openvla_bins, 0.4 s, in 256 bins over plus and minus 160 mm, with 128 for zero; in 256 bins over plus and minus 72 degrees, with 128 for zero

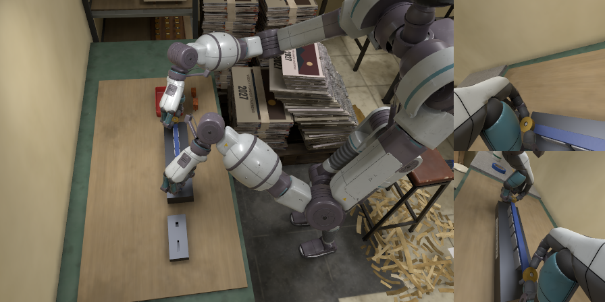R -203 -114 1378, -8 61 79, -42 70 -58, 12, tips 24 35 133, 26 80 135, 9 54 92. L -159 116 1209, -8 60 80, 67 -56 48, 14, tips 24 -33 133, 26 -80 135, 9 -55 93. Camera 1126, 6 -60 -80

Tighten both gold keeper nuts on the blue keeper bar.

128 128 128 125 154 160 0 130 142 121 131 113 121 128 128 125 128 129 128 125 153 160 0 130 111 121 131 144 120 128 128 123
